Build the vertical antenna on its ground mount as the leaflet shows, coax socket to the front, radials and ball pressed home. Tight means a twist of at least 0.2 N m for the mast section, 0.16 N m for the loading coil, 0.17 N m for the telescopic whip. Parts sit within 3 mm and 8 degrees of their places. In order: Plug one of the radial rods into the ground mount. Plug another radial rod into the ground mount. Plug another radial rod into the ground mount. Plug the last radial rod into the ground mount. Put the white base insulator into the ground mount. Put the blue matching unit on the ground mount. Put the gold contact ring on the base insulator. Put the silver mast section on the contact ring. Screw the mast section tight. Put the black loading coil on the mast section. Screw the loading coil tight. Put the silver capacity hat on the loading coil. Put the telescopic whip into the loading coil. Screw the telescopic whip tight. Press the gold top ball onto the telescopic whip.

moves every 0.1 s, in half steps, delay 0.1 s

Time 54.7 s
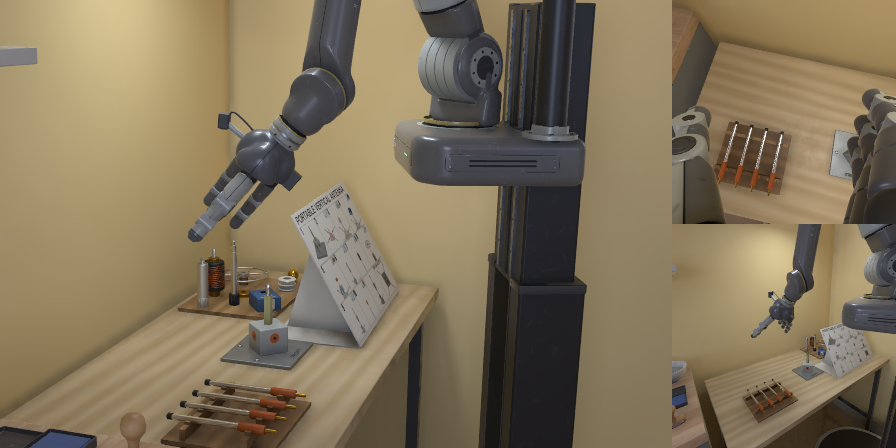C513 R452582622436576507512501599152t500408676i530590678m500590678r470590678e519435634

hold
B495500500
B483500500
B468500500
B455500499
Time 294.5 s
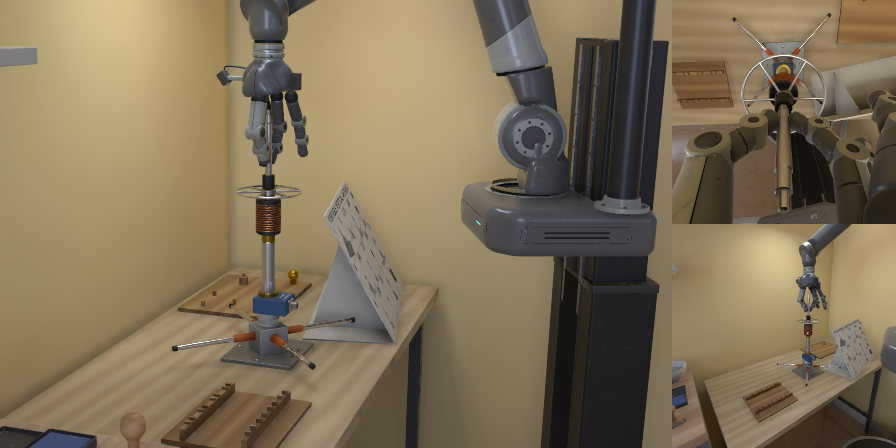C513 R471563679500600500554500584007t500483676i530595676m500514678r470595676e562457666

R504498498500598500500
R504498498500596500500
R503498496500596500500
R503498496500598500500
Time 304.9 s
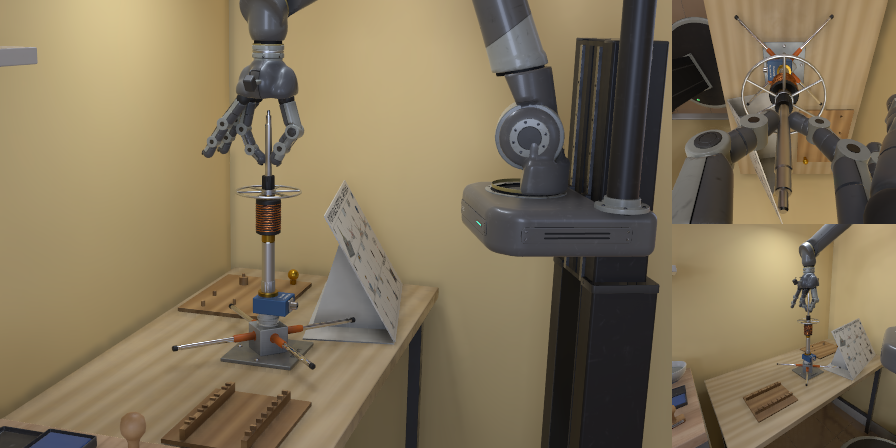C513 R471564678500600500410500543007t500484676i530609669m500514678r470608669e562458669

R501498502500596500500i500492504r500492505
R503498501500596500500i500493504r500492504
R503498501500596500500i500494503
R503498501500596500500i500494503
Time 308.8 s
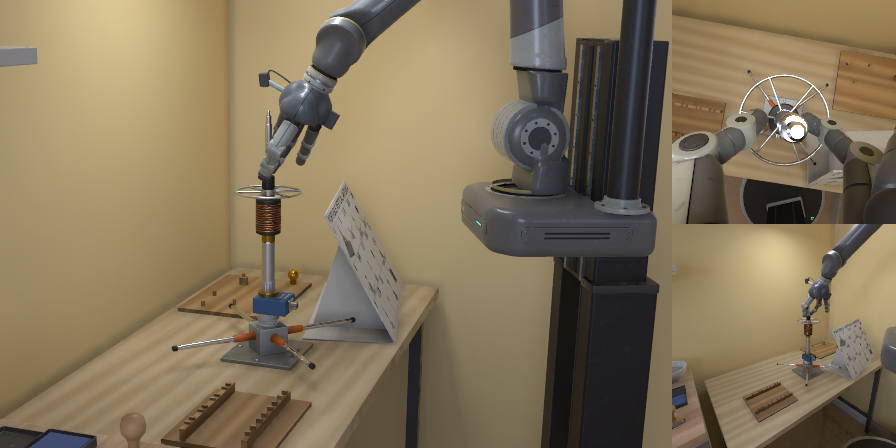C513 R472570678451587507515500599034t500470676i530622659m500527678r470624657e587453665

R501508502499478507500
R501508502499480507500
R502506504499480507500i500504496
R504506503499478507500
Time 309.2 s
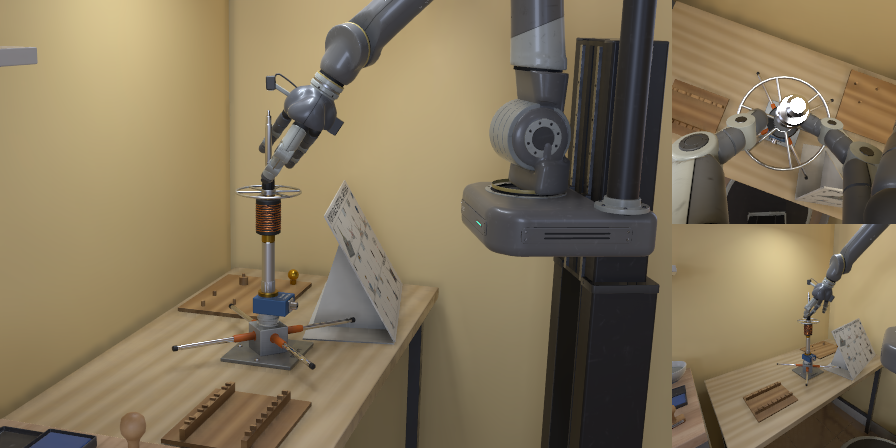C513 R472571679445584498497500600034t500470676i530622660m500527678r470624657e587453667

R501506502499478507500
R501506502501480506500t500502500i500503497m500499500
R501506502498478505500t500510500m500491500
R501508502497476506500t500512500m500489500
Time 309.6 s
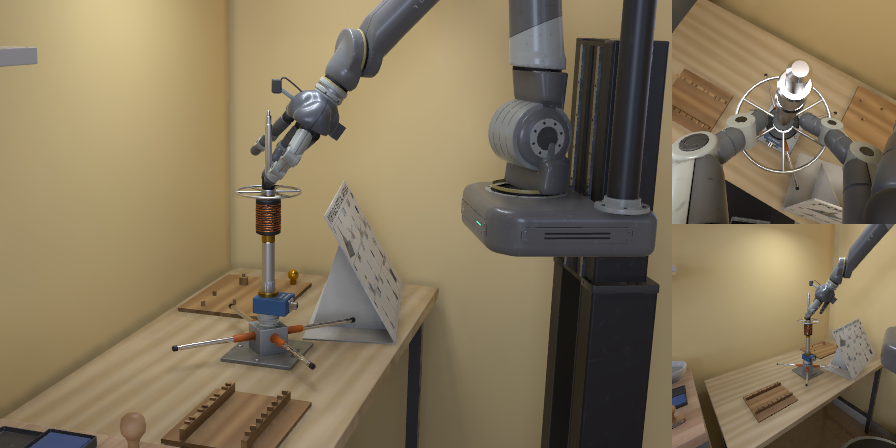C513 R472573679442581489481500598033t500470676i530622659m500527678r470624657e586453668

R499508503498474508500t500512500i500503497m500489500
R499508503498476508500t500504498i500503497m500494498r500499501
R499506503498484505500t500512494i500499500m500479491r500494505
Rt500522489i500497503m500465482r500493506
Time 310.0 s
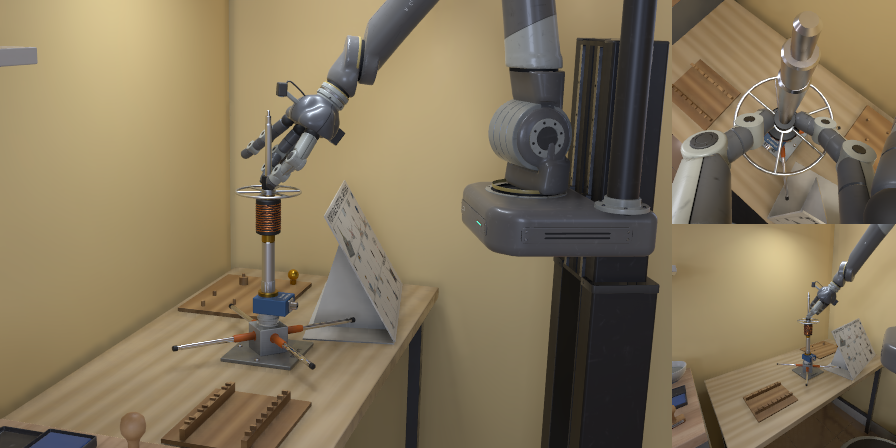C513 R473574679441577476464501593019t500478677i530621660m500521679r470624657e580454667

Rt500526487i500494505m500463479r500492506
R501500497500504500500t500527488i500494504m500462480r500492506
R501500497500520500500t500522491i500492505m500469485r500492506
R500500496500536500500t500516494i500492506m500477491r500492505
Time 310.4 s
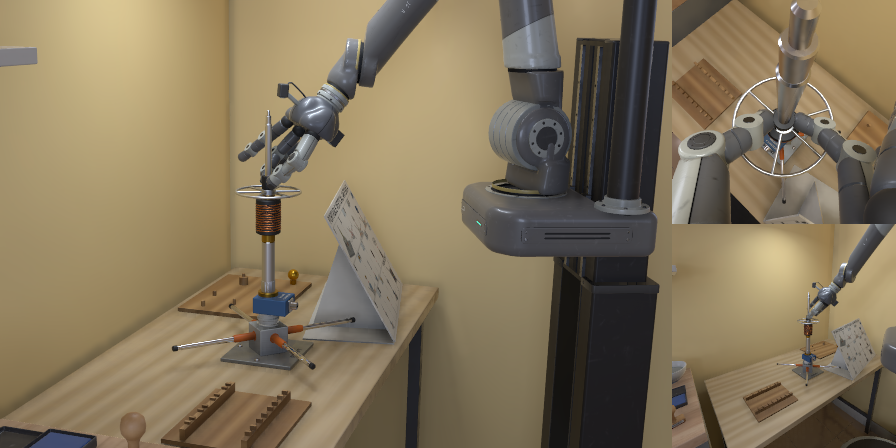C513 R472575679440576477464500593017t500479675i530613667m500519677r470615665e581454667

R502500495500544500500t500515495i500492505m500479492r500492505
R500500496500544500500t500513495i500492505m500480492r500492505
R498500496503532501500t500515494i500496502m500476489r500492505
R499500498503518501500t500518493i500497502m500471487r500492505
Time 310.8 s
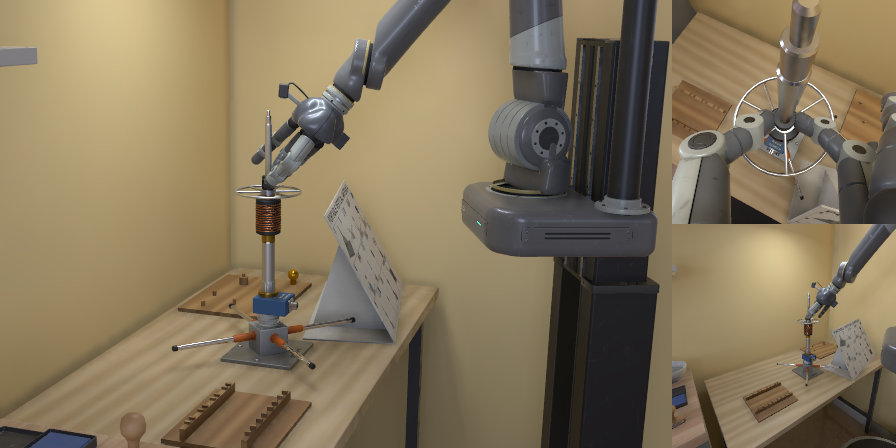C513 R473575679436576494492501600017t500479675i530605672m500520678r470606670e587453668

R500500500500512500500t500519492i500497501m500469485r500493504
R500500500500512500500t500521491m500465483
R499500498500514500500t500524489i500499500m500462479r500498501
R497498499498514501500t500525489i500497501m500461479r500499500e498500488
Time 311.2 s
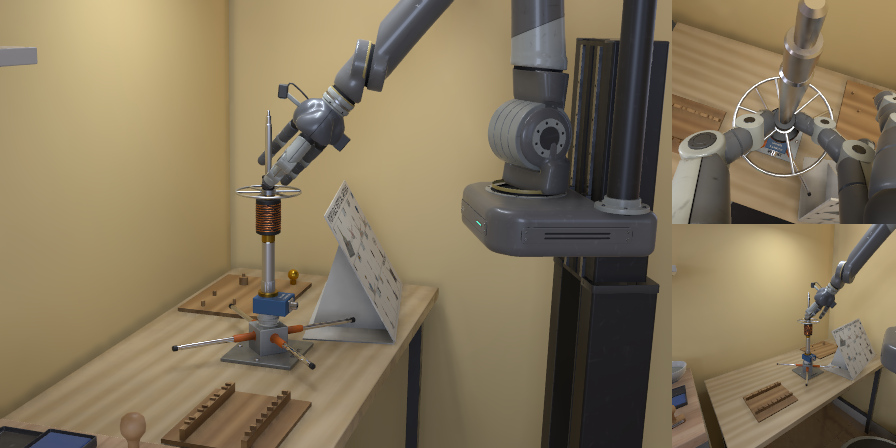C513 R473575678435576502503500600017t500480675i530600674m500519678r470598675e588453668

R497500499500512500500i500496502
R499500498500520500500r500499500
R499500498500534500500i500496501r500498501
R499500498500534500500
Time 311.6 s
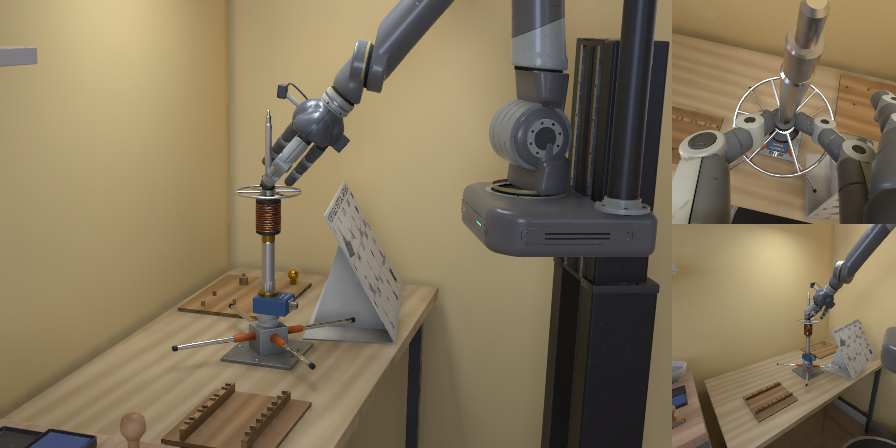C513 R473575678436576509514500599016t500480675i530597676m500519678r470597676e588453666

R499500498500518500500
hold
hold
R500500500500522500500
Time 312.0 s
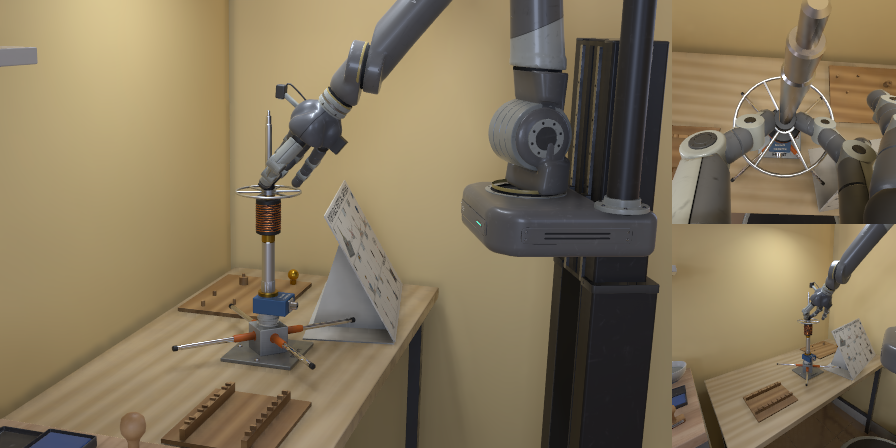C513 R473575678438576519529500596016t500480675i530594676m500520678r470595677e586453665

R499500498500540500500t500524489m500460477
R496500497500546500500
R497500499498544501500
R496500500500528500500
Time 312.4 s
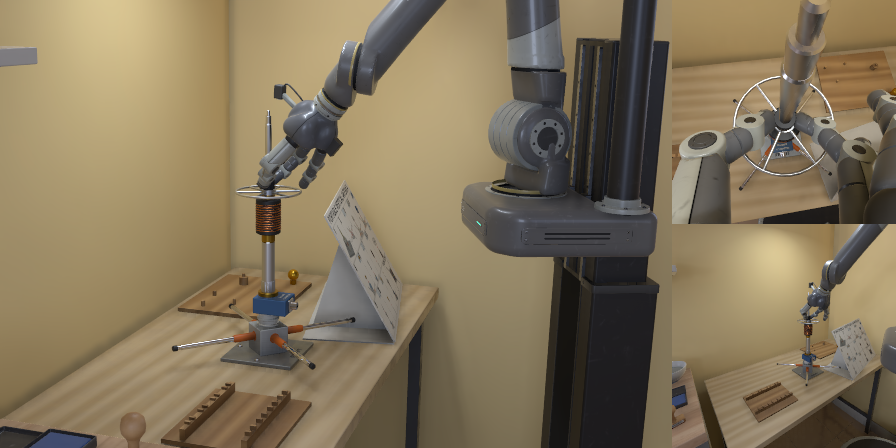C513 R473575677445576534553500584015t500480675i530594676m500519677r470595677e580454662

Rm500462479
hold
hold
R498500501
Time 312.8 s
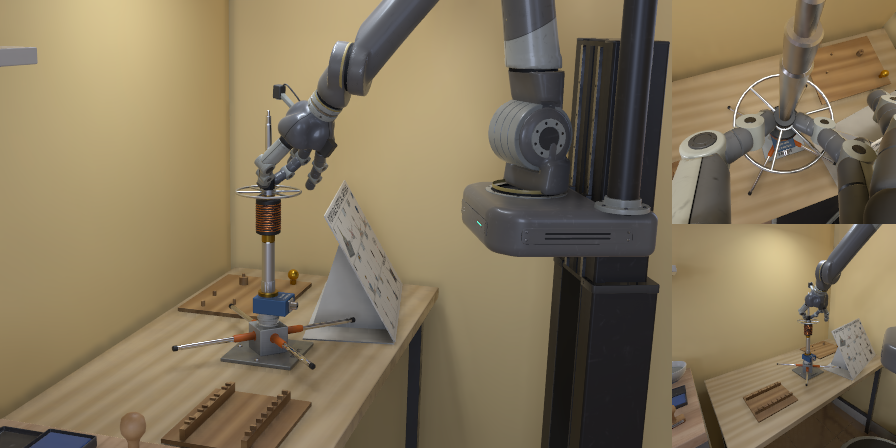C513 R473575677448576539560500580015t500480675i530594676m500519677r470595677e579454661

hold
R499500503
hold
R500500500
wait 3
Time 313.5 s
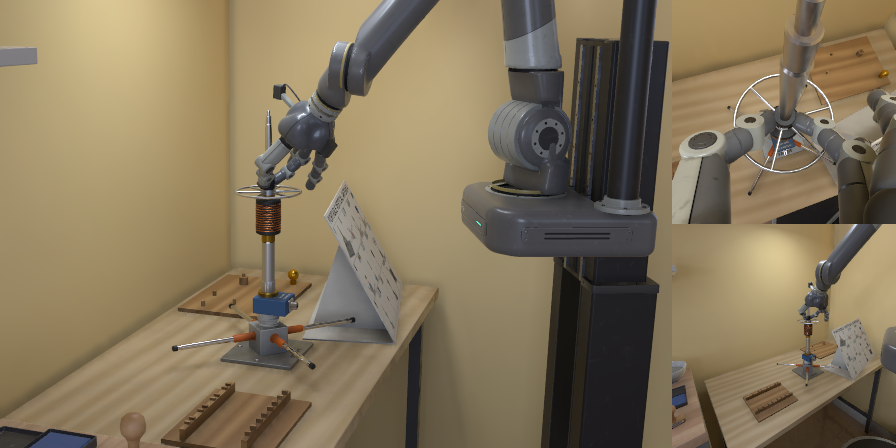C513 R473575677448576539560500580015t500480675i530594676m500519677r470595677e579454662

R497500504498502501500t500517493m500472486
R496500505498504501500t500505498m500491497
R496498505t500499500m500501500
Rt500498500m500502500
Rt500497500m500503500
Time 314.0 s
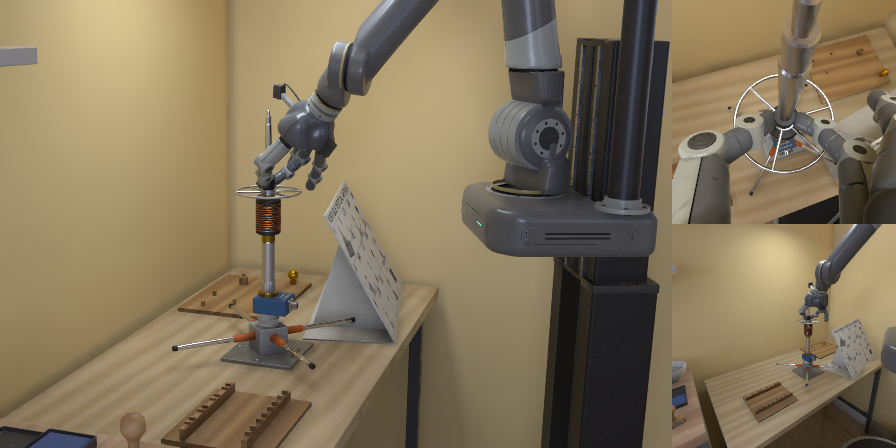C513 R473575677449577539561500579018t500479675i530594676m500520678r470595677e579454661

Rt500496500i500502499m500503500r500502499
Rt500493500i500516492m500506500r500515491
Rt500492500i500520489r500519489
Rt500495501i500517490r500519488
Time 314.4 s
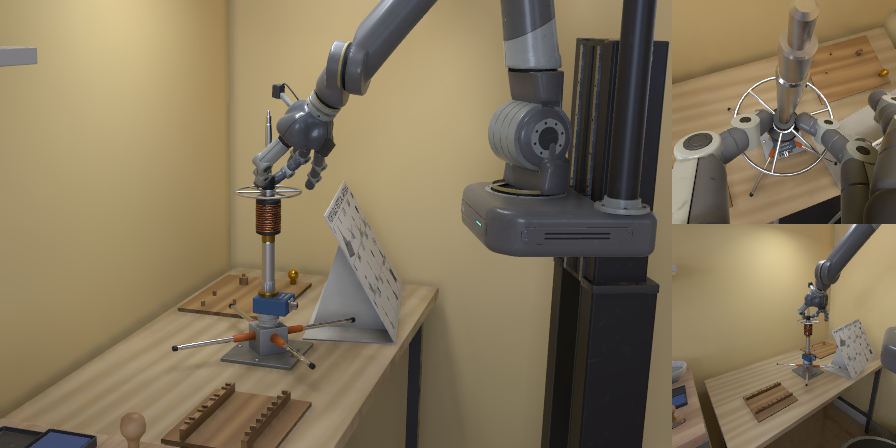C513 R472575677449576539561501579029t500473675i530602672m500525678r470602673e579454661

R500500500500496500500i500516489r500517488
R501500502500478500500i500512491r500512491
R503500505500460500500m500501500
R504500507498452501500i500504496r500504497
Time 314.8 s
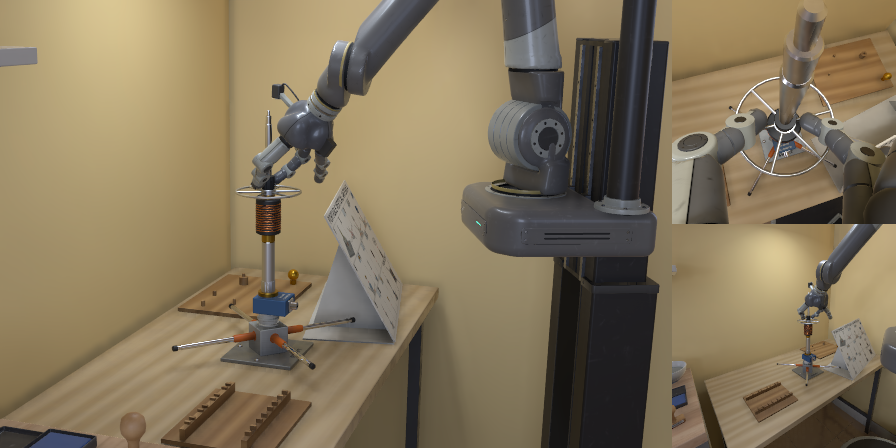C513 R472575678445576533552500586035t500470676i530621660m500528678r470622659e583454663

R503500505498450501500i500502498
R504500503500460500500i500502499
R504500503500470500500
R500498504498476501500
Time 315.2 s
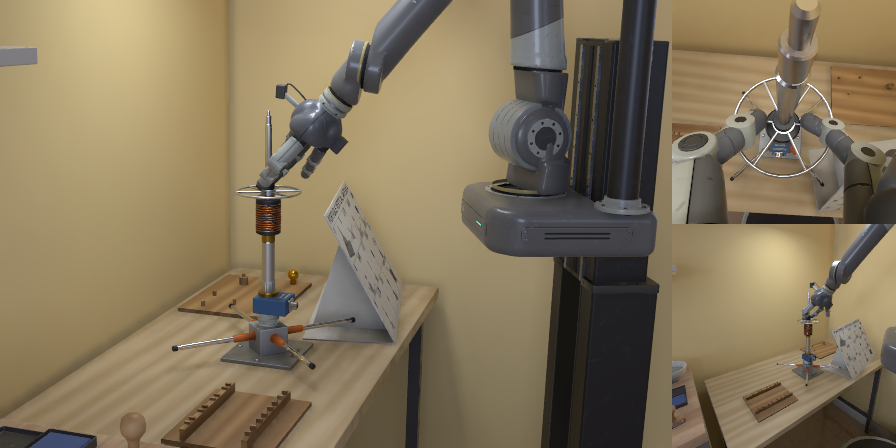C513 R473575678437576514521500598036t500470676i530625657m500528678r470624658e588453666

R500500504498478501500r500501499
R500502504499468498500
R500500504499458498500t500499500m500501500
R505492504499464498500
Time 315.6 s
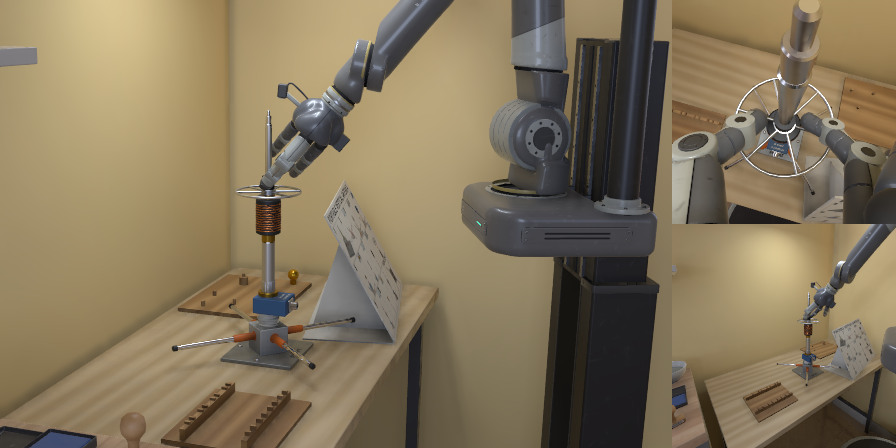C513 R473575678435576501503501600036t500470676i530625657m500528678r470624658e587453667

R514482506500480496500
R522476507501490493500t500499500
R527476517502492492500
R537478539504490486500
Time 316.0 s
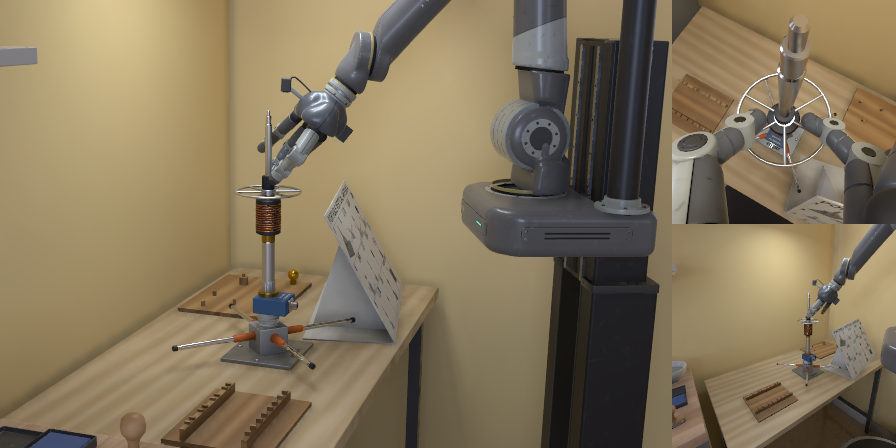C513 R476571679439578489484501599037t500469676i530625657m500529678r470623658e591453667

R546480562504488482500
R550488582504492482500
R543498597501498481500
R522508610499512480500
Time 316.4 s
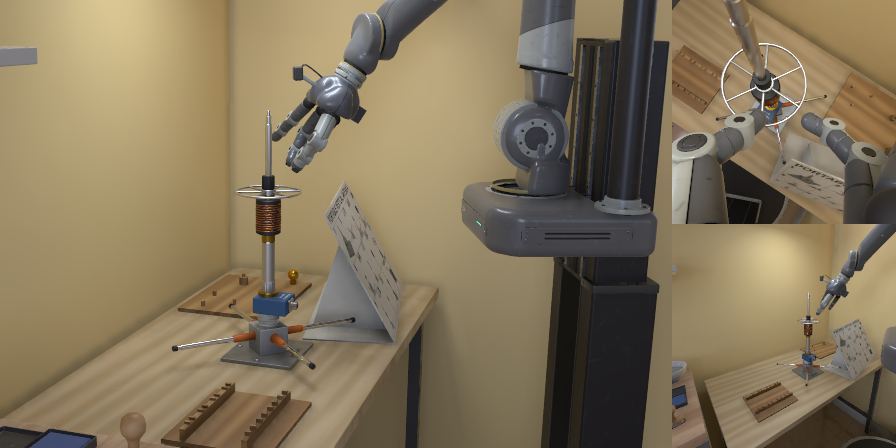C513 R487567695450586488477500597038t500468676i530625657m500529678r470623658e594453668

R500518620498528479500r500502498
R480526621499540480500
R468530619499548485500
R460530616499552489500
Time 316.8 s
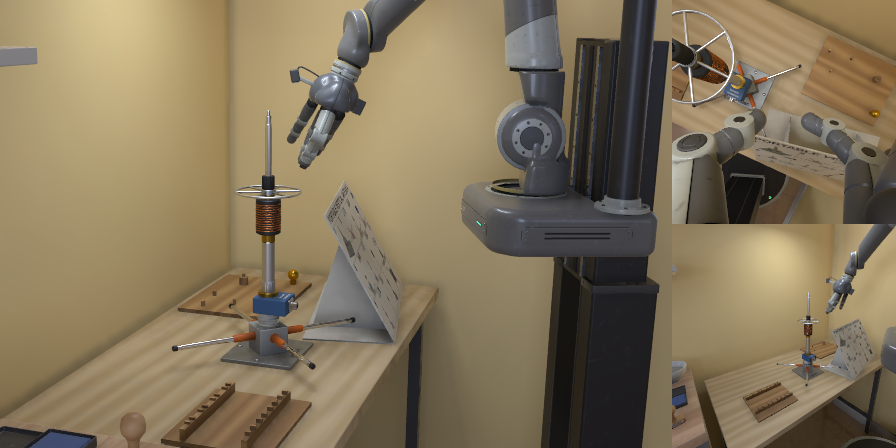C513 R487571717460591494495504600038t500468676i530625657m500529678r470623659e580454670

R456530614502554490500
R456532614502554492500
R455532612504554495500
R456534614506556499500
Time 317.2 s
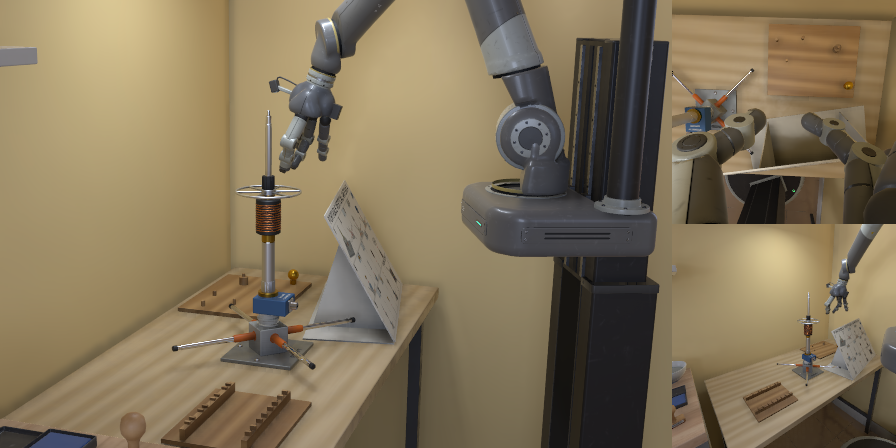C513 R477578746470595509540504592038t500468676i530625657m500529678r470623659e550463677

R458538613507554501500
R466552606507550501500
R475568599506544503500
R491588586507534505500
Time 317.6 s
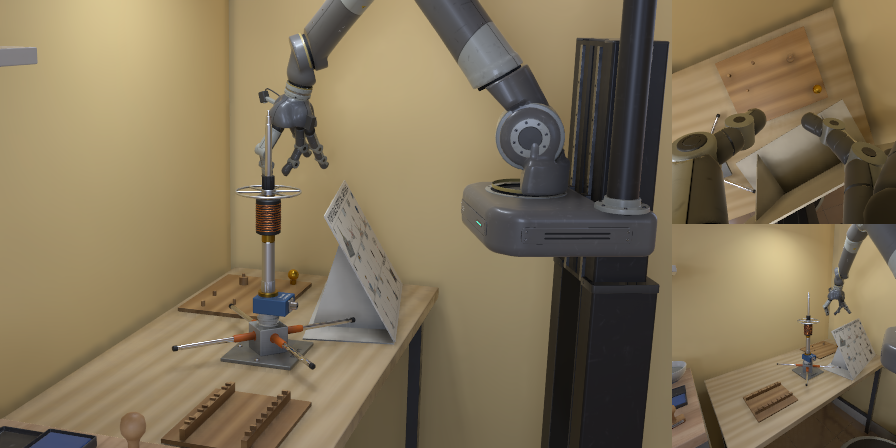C513 R470586768477595521569501572038t500468676i530625657m500529678r470623659e533473681

R508602570506524503500
R522610550506514503500
R529616534504506503500
R535618527
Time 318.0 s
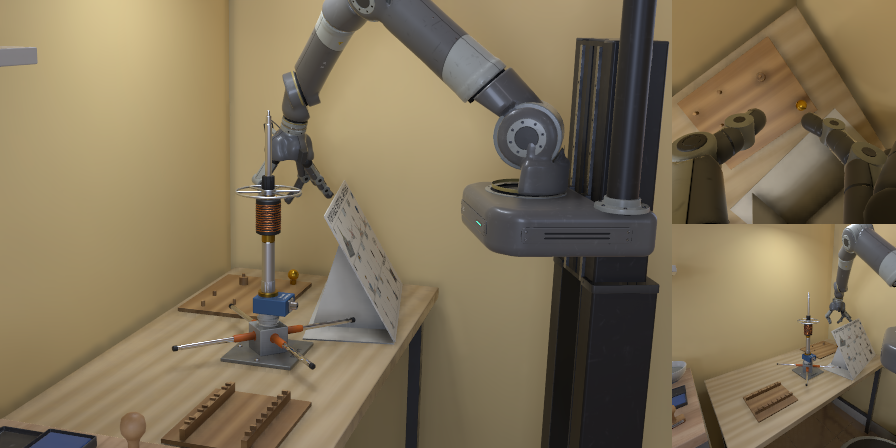C513 R471608784480594528582500557038t500468676i530625657m500529678r470623659e521488691

R535616524
R529602516
R521584509
R509564504
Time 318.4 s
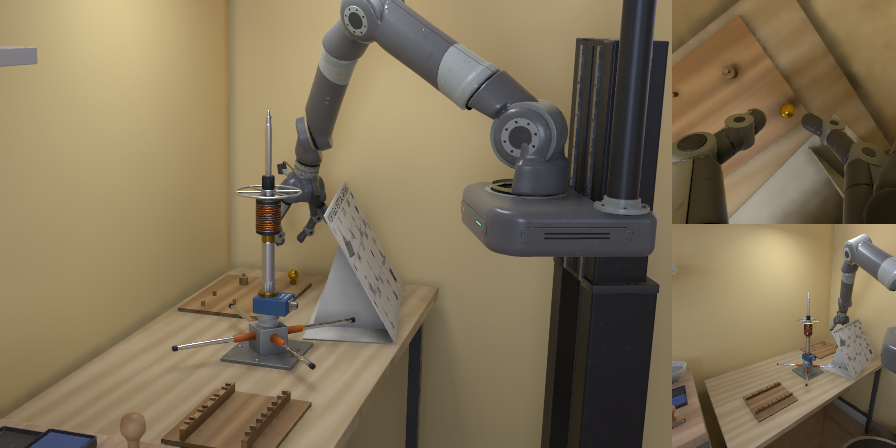C513 R478635790480594528582500557038t500468676i530625657m500529678r470623659e519500708

R504550503
R500526500
hold
hold
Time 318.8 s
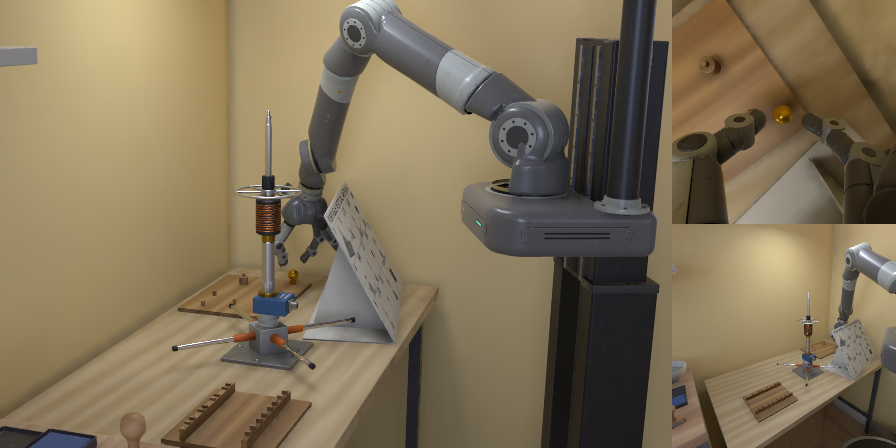C513 R479643790480594529582500557038t500468676i530625657m500529678r470623659e519504711

hold
R501514502
R501526502
R500530500
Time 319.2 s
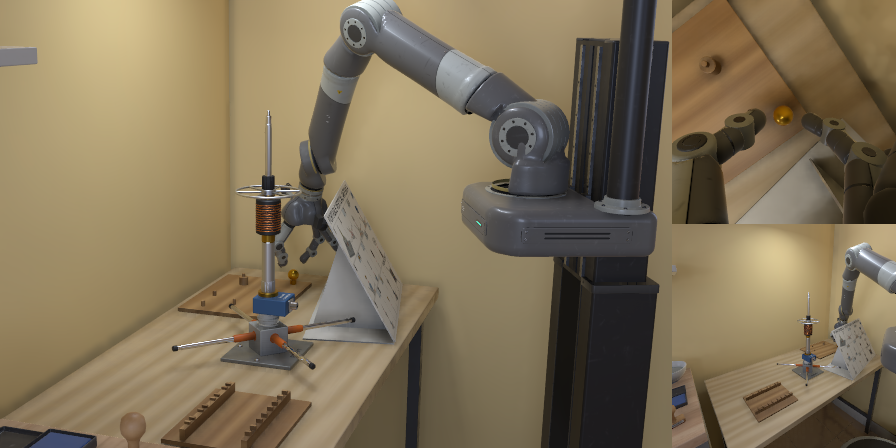C513 R479645790480594529582500557038t500468676i530625657m500529678r470623659e519506713

R500528500t500504500m500497500r500502498
R500524500501502502500t500512500m500489500
R500520500t500512500
R500512500t500511500m500489500
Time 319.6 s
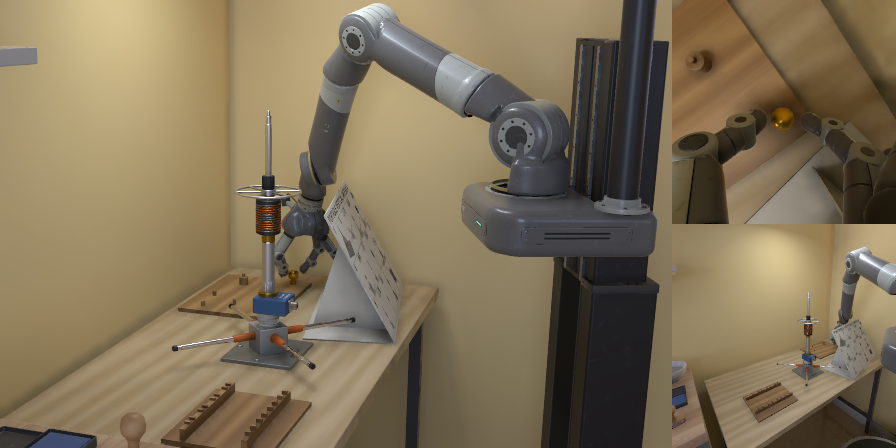C513 R479651790480593529583500556027t500474676i530625657m500524678r470622659e519509715

R500504500t500507497i500498502m500489496r500501499
Rt500517492i500495504m500472487r500498501
Rt500527486i500493506m500458476r500495504
Rt500528486i500493506r500493506
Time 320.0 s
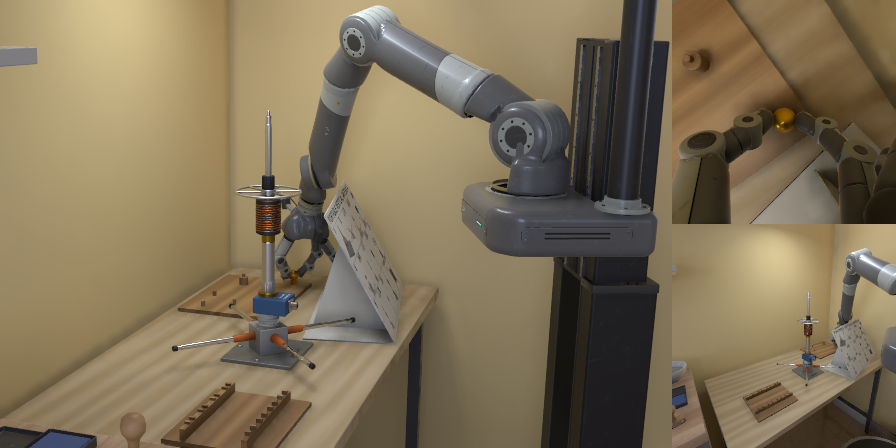C513 R479652790479593529583501556020t500477676i530621660m500521678r470619662e519509716

Rt500529486i500492506m500458476r500494504
Ri500492506r500495503
Ri500492506r500496503
R502498499i500492505r500493504
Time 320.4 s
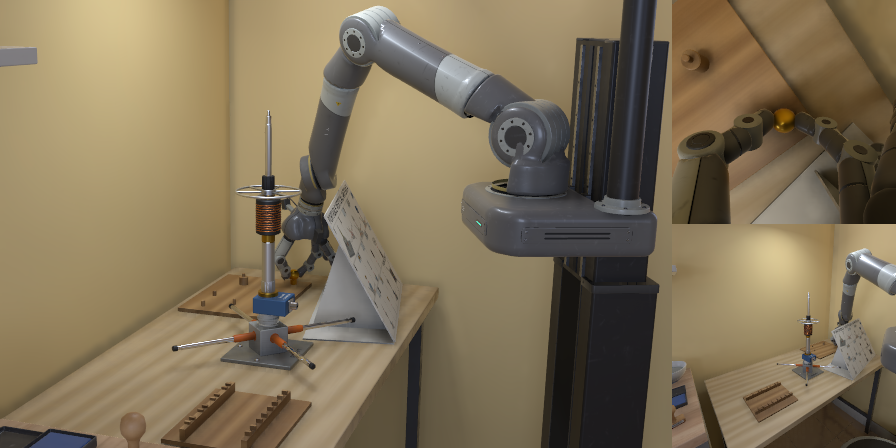C513 R479652790479593529583501556019t500478675i530613667m500520677r470610669e519509716

R502480499
R500458500502498499500i500497502r500497502
R494440494499496498500i500495503r500496502
R486434482499494498500
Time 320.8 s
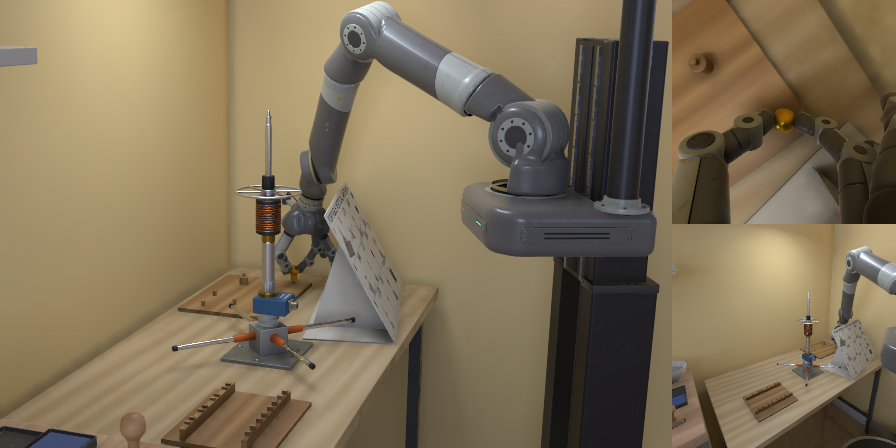C513 R479648790479593530583500556019t500478675i530606671m500520677r470604672e520506714

R474420473499490498500i500497501r500497501
R469406462496486497500i500499501r500497501
R463398456495482496500i500498501r500496502
R460396455498482496500e516446444
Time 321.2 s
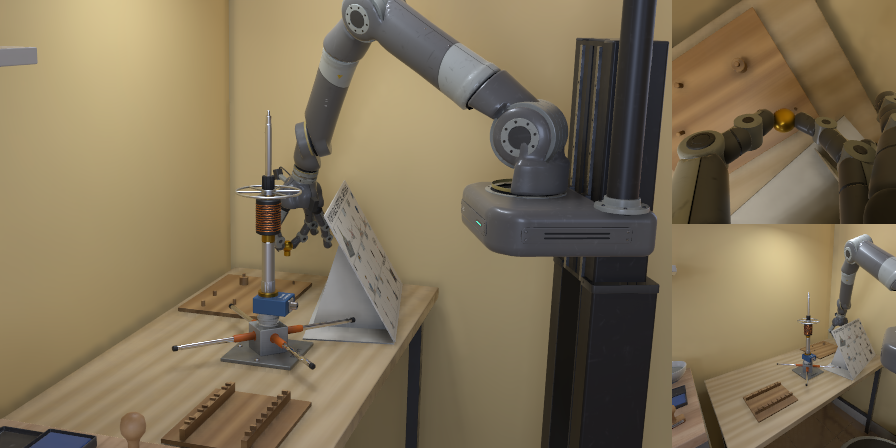C513 R473627783478594526577500564019t500478675i530603673m500520677r470600674e521492699

R460396454496482497500i500501499r500496502
R460394454496482497500i500500499
R460394455496480497500i500499500
R460396454496480497500
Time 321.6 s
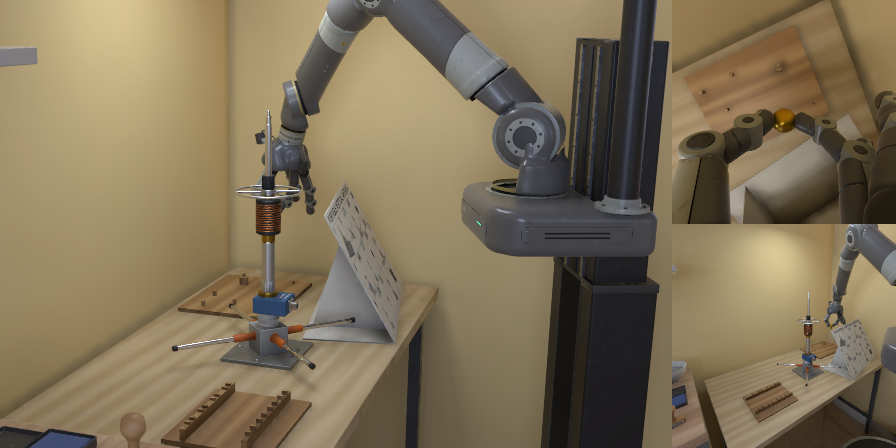C513 R465604773476595522567500574019t500478675i530601674m500520677r470596676e527481689

R460396455496482497500i500495502r500498500
R460394454496482497500
R458394454497480499500
R459394456497480499500
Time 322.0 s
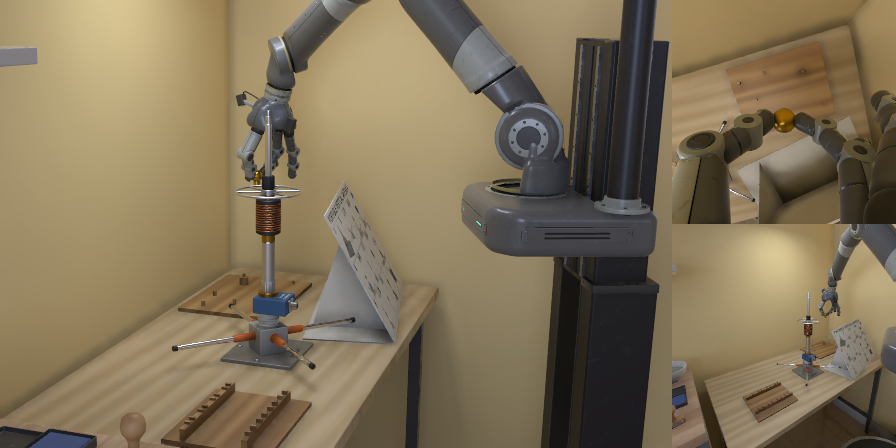C513 R457583764474595517557501582019t500478675i530597675m500520677r470594676e531475683

R460396455497482499500
R460394454497482499500
R460394454497480499500
R461396453498480501500
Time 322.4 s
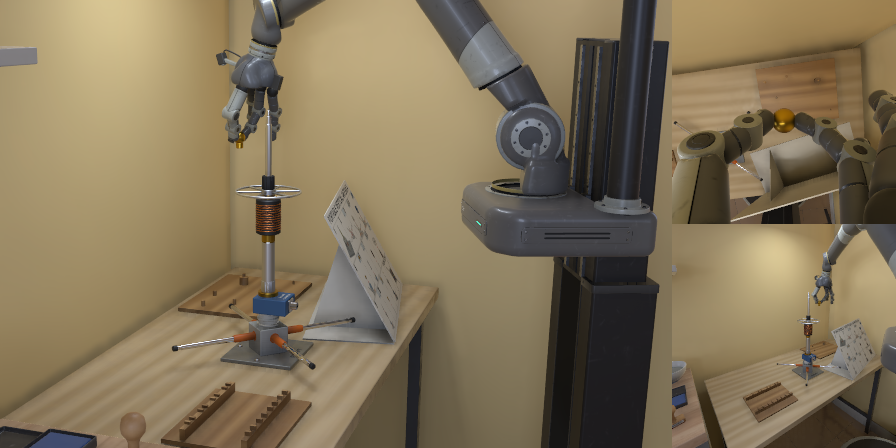C513 R449560753472595512545502589019t500478675i530596676m500520677r470594676e536471678

R470402443498480501500
R480404432496478502500
R496416416496476502500
R514430407498476501500
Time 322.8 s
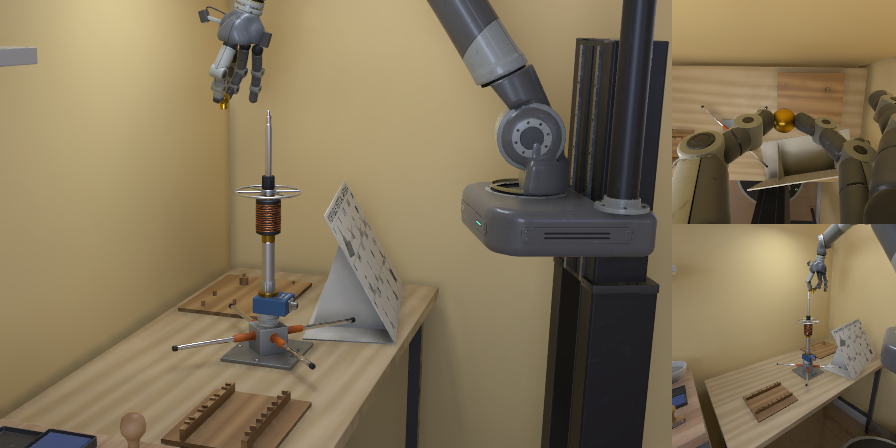C513 R442535738470595505528504596019t500478675i530596676m500520677r470594676e544466674

R530450398498478501500
R540466393497478504500
R550480394497478504500
R558490397498480501500
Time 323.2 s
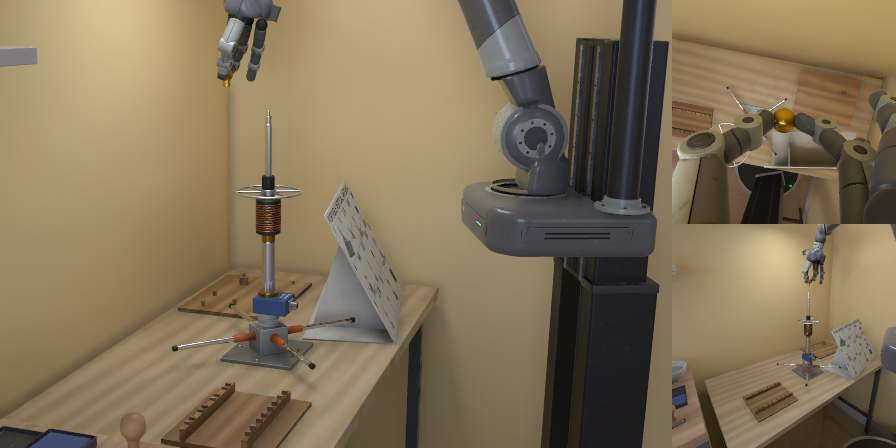C513 R448526718467594500513505599019t500478675i530596676m500520677r470594676e557459669

R560498396498482501500
R561500397498482501500
R558500404498482501500
R553502416498484501500
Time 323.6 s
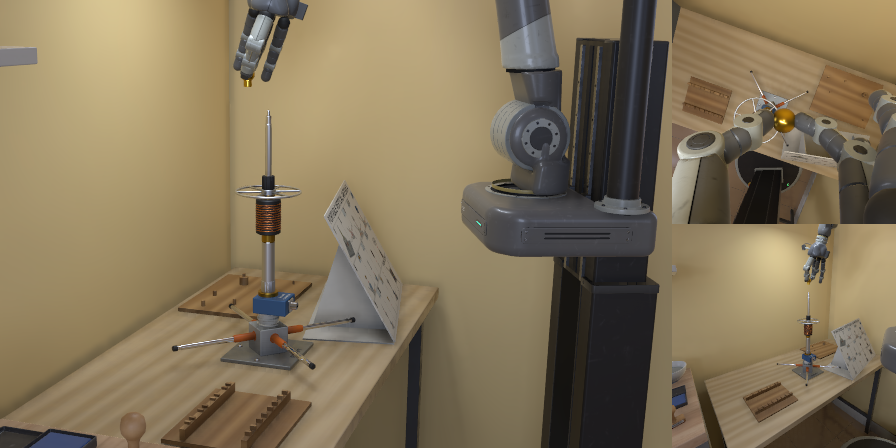C513 R462525695465594495499505600019t500478675i530596676m500520677r470594676e579454666

R538514435498488501500
R526524455498492501500
R513532477
R503534494499498498500
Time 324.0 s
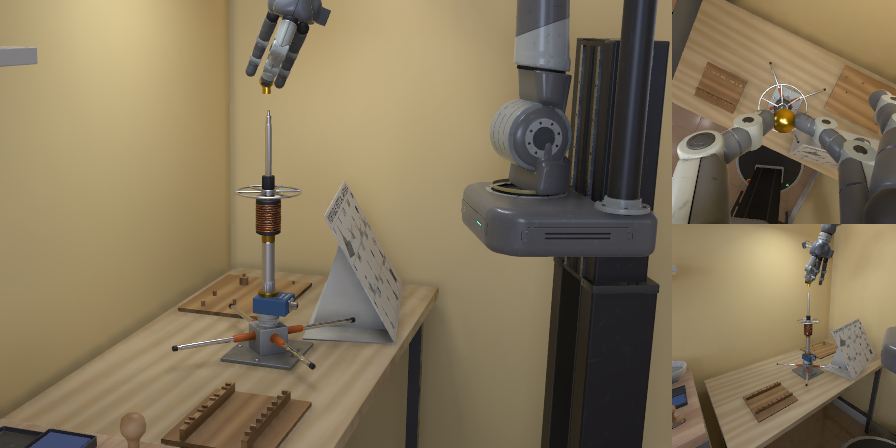C513 R471528680464593491489505599019t500478675i530596676m500520677r470594676e592453668

R500522500
hold
hold
hold
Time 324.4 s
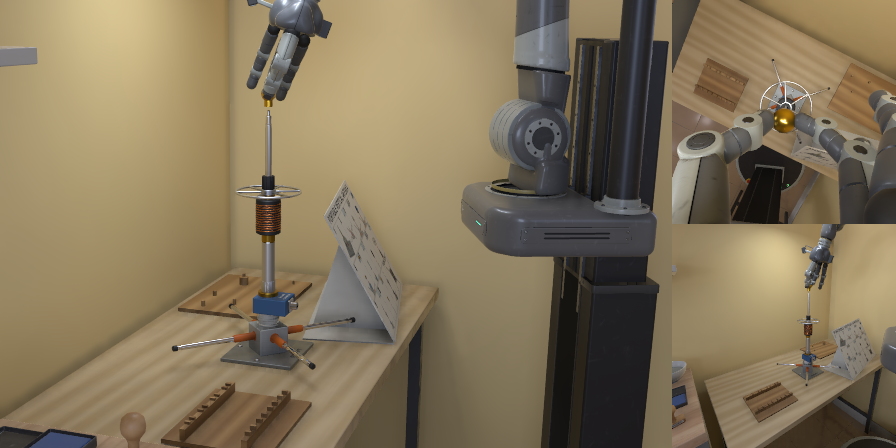C513 R472532679465593491488506599019t500478675i530596676m500520677r470594676e592453668

hold
R499502498504500500500
R500504496507500501500
R502506495505500502500
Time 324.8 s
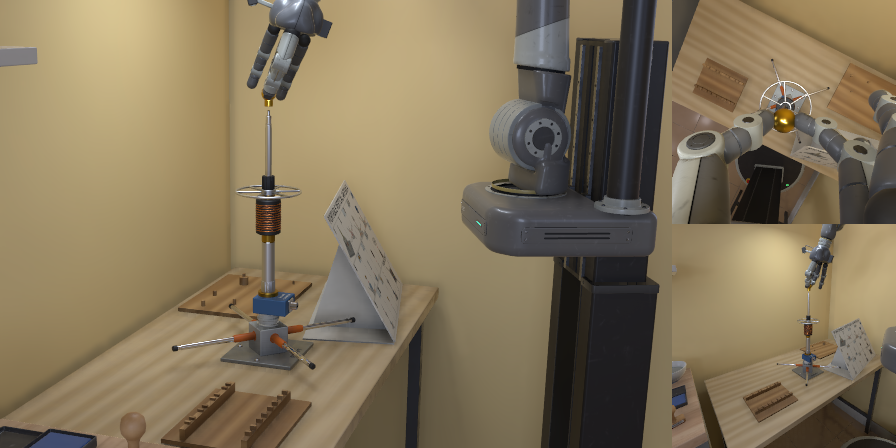C513 R472533679465593492488504599019t500478675i530596676m500520677r470594676e592453668

R502508499503500501500
R501510502
R500512500
R499510498
